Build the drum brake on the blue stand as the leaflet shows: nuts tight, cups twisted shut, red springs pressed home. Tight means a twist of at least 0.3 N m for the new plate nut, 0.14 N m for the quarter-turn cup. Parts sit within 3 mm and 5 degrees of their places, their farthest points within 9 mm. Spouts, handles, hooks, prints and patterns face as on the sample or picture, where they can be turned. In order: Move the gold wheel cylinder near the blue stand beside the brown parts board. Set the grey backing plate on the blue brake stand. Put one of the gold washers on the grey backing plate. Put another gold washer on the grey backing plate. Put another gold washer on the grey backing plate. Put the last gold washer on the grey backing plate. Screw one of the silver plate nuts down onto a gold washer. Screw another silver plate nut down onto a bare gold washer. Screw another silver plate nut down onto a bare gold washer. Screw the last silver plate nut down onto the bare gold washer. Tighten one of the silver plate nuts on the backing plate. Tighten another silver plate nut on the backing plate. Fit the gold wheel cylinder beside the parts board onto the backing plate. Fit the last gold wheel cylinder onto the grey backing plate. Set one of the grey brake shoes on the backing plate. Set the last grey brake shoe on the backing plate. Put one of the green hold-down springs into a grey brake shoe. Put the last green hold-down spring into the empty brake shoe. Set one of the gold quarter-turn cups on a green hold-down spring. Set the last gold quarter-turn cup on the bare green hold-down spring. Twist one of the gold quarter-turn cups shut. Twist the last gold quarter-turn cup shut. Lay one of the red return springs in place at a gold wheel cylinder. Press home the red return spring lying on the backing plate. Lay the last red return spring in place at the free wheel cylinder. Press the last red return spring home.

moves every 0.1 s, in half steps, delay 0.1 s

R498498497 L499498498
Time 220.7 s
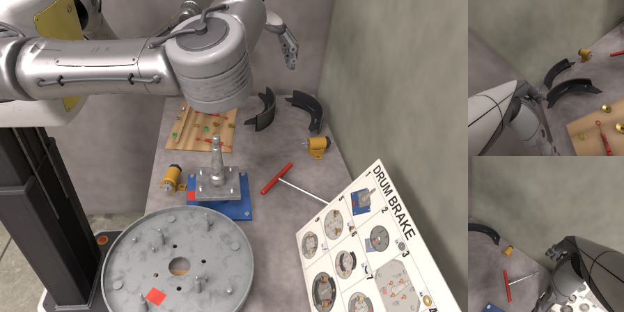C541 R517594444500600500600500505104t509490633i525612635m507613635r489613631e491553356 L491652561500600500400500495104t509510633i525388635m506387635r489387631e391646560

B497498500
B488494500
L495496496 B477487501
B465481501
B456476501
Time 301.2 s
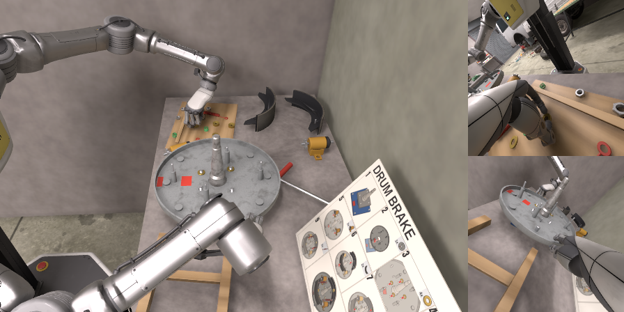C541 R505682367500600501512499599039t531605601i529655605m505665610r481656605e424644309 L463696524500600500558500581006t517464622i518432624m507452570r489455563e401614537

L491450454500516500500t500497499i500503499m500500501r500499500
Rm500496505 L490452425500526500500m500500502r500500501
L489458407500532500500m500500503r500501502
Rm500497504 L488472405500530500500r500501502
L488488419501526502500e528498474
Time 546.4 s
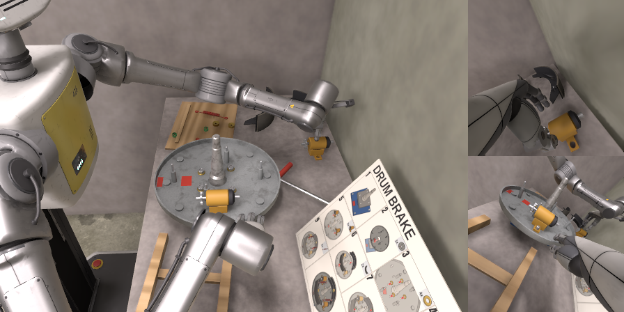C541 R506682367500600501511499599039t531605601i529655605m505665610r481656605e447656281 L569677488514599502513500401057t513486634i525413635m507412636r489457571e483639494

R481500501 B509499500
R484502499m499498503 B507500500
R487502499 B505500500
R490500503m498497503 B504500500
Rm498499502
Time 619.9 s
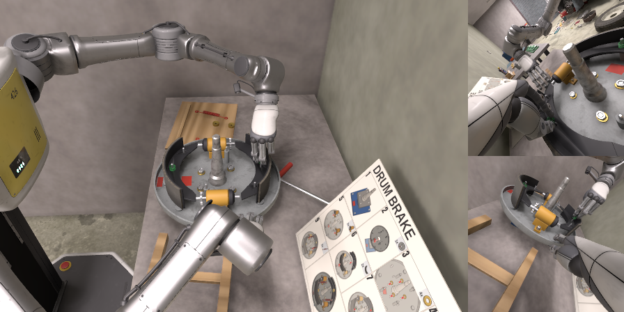C541 R505682367500600501511499599039t531605601i529655605m505666610r481656605e435651294 L519664435510599498515501599006t516462634i525440636m506439634r489454560e449610510

Rm500495506 L498520501t499494499i499504499m500503499e503504493
Lt500499500i500501500m500501500e503504493
Lt500501500i500499500m500499500
hold
Rm500496504 Lt500501499i500499499m500498500
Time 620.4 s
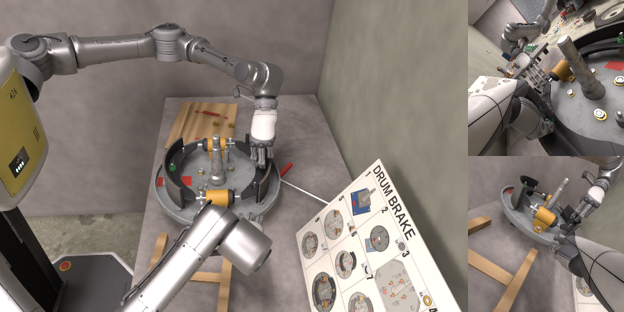C541 R505682367500600501511499599039t531605601i529655605m505665611r481656605e435651294 L519666435510599498515501599009t516464635i526439636m506439633r489454560e449610510

Rm500496504 Li500499500m500497501
Lt499504500i500496500m500494501
Lt499506500i500491500m500491501r500502504
Lt499504500m501494501r500501506
Lt500501500i500496500m501498501r500501506
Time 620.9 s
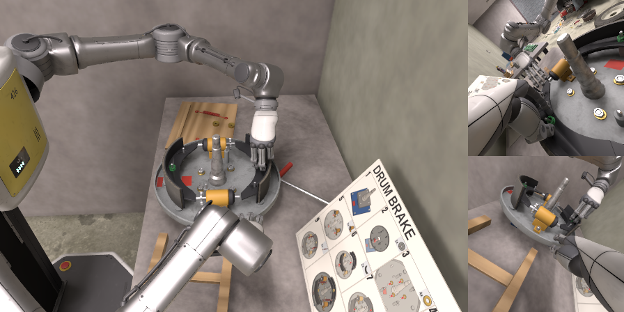C541 R505682367500600501511499599039t531605601i529655605m505665611r481656605e435651294 L519666435510599498515500599023t515469634i526430635m507430635r489455565e449611510

Lt500499500r500501506
Li500501500m500501500r500501505
Rm500497504 Lt500499500r500501504
Rm500497503 L498496501
hold
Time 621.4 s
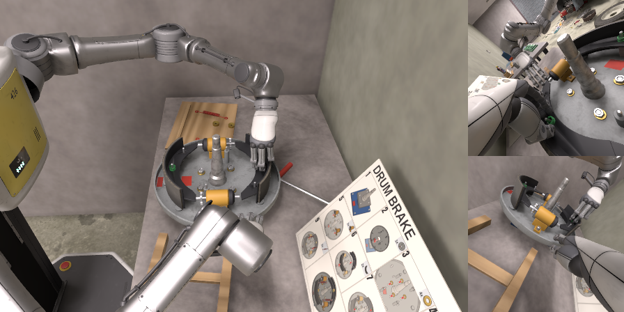C541 R505682367500600501511499599039t531605601i529655605m505665610r481656605e434651294 L519666435510599498515500599021t515468634i526431635m507430635r489457571e449611510

hold
hold
L495502504
L495506504t500499500i500502500m500502500
L495506504t501495500i500505500m500505500
Li500505500m500505500
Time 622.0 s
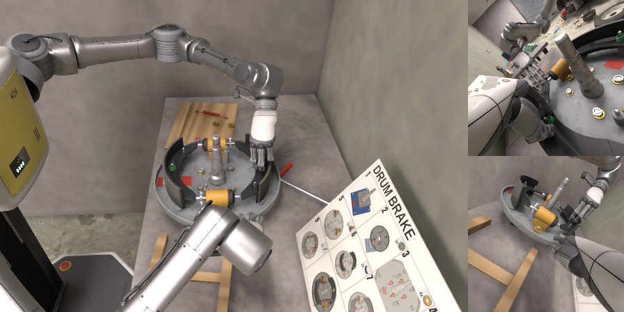C541 R505682367500600501511499599039t531605601i529655605m505665610r481656605e435651294 L519667436510599498515500599017t516466634i526433636m507433635r489457571e448611510

Rm499497504 Lt501496500i500506500m500505500
Lt501496500i500506500m500505500
Lt500501500i500506500m500501500
Lt500497499i499502499m500501499
Rm500497503 Lt501492497i499502498m500503498r500500498
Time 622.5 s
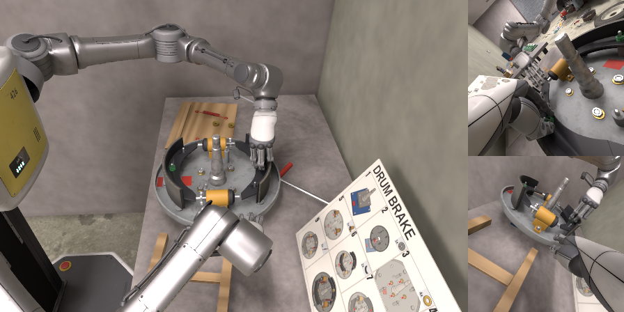C541 R505682367500600501511499599039t531605601i529655605m504666610r481656605e435651294 L519667436510599498515500599010t516464635i526439636m507436636r489457571e448611510

Lt501488497i499503498m500505498r500500497
Lt501492498i499503499m500504499r500500497
L498498501t500493498r500500497
Lt500493498i499504499m499504498r500500497
Lt500493498r500500497
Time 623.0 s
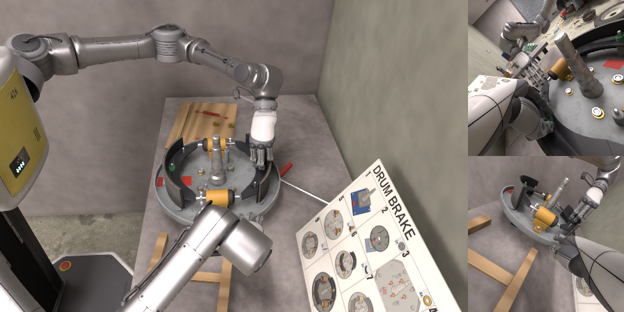C541 R505682367500600501511499599039t531605601i529655605m505666610r481656605e435651294 L519667436510599498515500599008t516462634i526438636m507437635r489457566e448611510

hold
Lt500492497r500499497
Lt500492498r500499497
Lt500492498r500499497
L500498500t500493498r500499498
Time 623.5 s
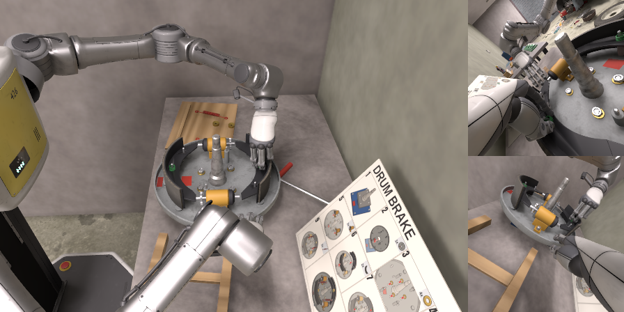C541 R505682367500600501511499599039t531605601i529655605m505666610r481656605e435651294 L519667436510599498515500599008t516462634i526438636m506437635r489456562e448611510

L502498499t500492498
Lt500492498r500498499
L499500498t500494498i499503499m500503499r500499499
Lt500498500i500501500m500501500r500501500
Lt500501500i500499500m500499500
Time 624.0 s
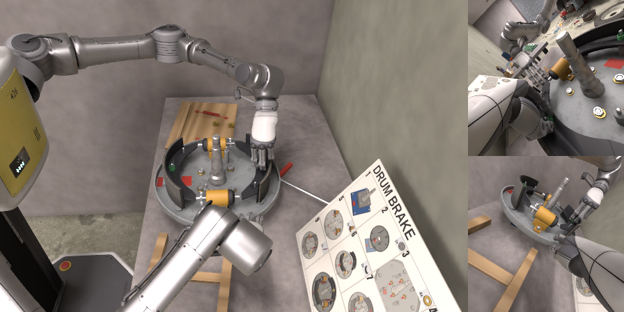C541 R505682367500600501511499599039t531605601i529655605m505666610r481656605e435651294 L519667436510599498515500599009t516463634i526439636m506437635r489454560e449611509

Rm500497504
Li500498500m500499500
Lt500500499i500498500m500499500
Rm500498502 Lt500503500i500495501m500496500
Lt499505500i500491500m500494500r500500503
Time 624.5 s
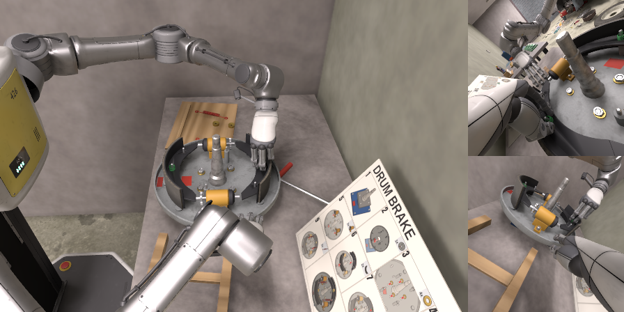C541 R505682367500600501511499599039t531605601i529655605m505666610r481656605e434651294 L519667436510599498515500599013t516465634i525437635m506435635r489455561e449611509

Li500491500m500496500r500501506
Rm500496503 Lt500501500i500492500r500501506
L498498501r500501506
Lr500500505
Rm500495505
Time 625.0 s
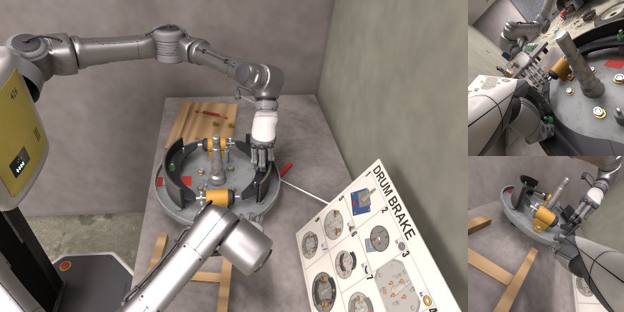C541 R505682367500600501511499599039t531605601i529655605m505665609r481656605e435651294 L519667436510599498515501599022t516468634i525428635m506431635r489457570e449611509

Rm500496505 Li501500500
Li500501500
Rm500495505
Rm500496505 Li500502501
Rm499497504 Li500502500
Li500503500
L498496501
L497482502
Rm500496504 L495466506500498500500
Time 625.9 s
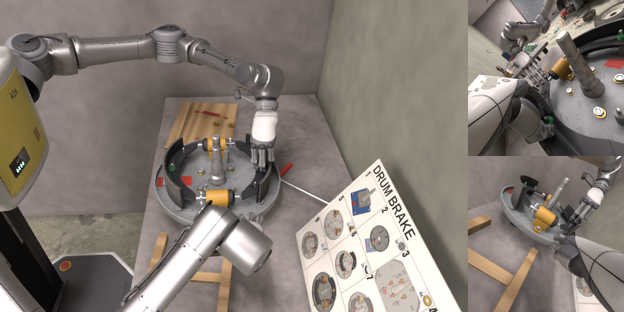C541 R505682367500600501511499599039t531605601i529655605m504666610r481656605e435651294 L519666436510599498515500599021t516468634i525431635m506431635r489456571e449611510

L490448517500496500500
L485438531501492502500
L482442540501490502500
L482458540501490502500
L488486528
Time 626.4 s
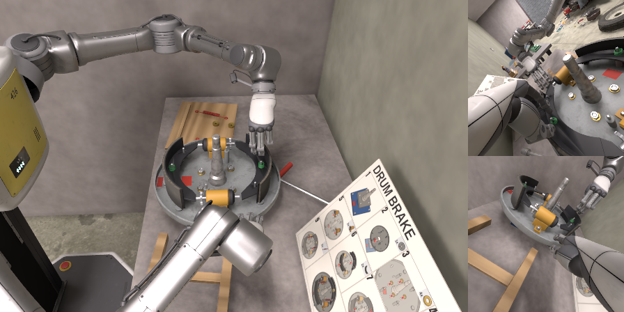C541 R505682367500600501511499599039t531605601i529655605m505665610r481656605e435651294 L516654442510600499509500600021t516468634i525431635m506431635r489456571e444604517

L494506512498498501500
Rm500497504 L497512502
hold
hold
hold
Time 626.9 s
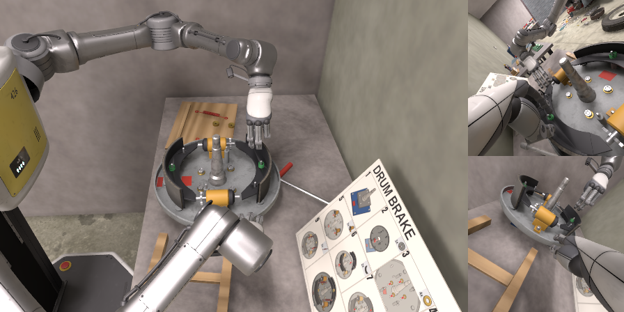C541 R505682367500600501511499599039t531605601i529655605m505666610r481656605e434651294 L515655445509600499507500600021t516468634i525431635m506431635r489456571e444605519

Lt500501501i500497501m500501500
Lt498510502i499487503m500509494
Lt496525502i497472502m499520475
Lt495535499i494465499m500521458
Lt495531497i494471496m500511457
Li494485496m501503475
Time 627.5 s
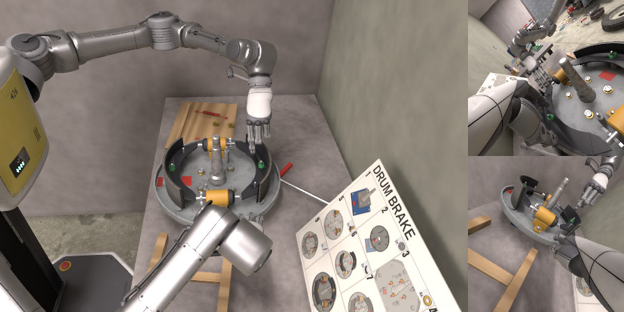C541 R505682367500600501511499599039t531605601i529655605m505666610r481656605e434651294 L515655445509600499507500600062t510502635i520393636m506454592r489456571e444605519

Rm500497503 Lt499508498
Lm501499496
hold
hold
Lm500500499
L496498505500498500500t501496500i500506501
